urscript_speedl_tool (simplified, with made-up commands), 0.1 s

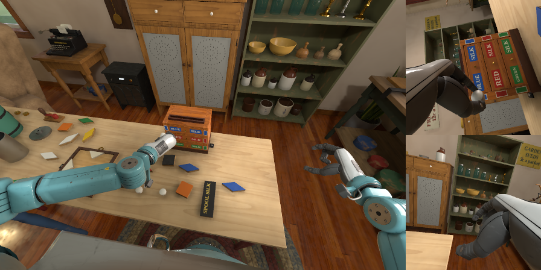R 368 450 278, -35 74 57, 48 -38 79, 41, tips 15 8 124, 15 85 125, 6 43 74. L -155 480 394, -30 51 81, -87 21 -45, 12, tips 15 -27 124, 15 -63 125, 7 -45 62. Base. Camera 651, 0 76 64, 100 0 0

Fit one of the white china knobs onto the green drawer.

right: speedl(in_tool([0.000, 0.000, 0.000, 0.00, 0.00, 0.00]), a=5)
right: rq_move(145)
right: set_thumb([0.000, 0.000, 0.000])
right: set_index([0.000, 0.000, 0.000])
right: set_middle([0.000, 0.000, 0.000])
left: speedl(in_tool([0.169, -0.055, 0.016, 0.59, -0.42, 0.87]), a=5)
left: rq_move(255)
left: set_thumb([0.000, 0.000, 0.000])
left: set_index([0.000, 0.000, 0.000])
left: set_middle([0.000, 0.000, 0.000])
set_base([0.000, 0.000, 0.00])
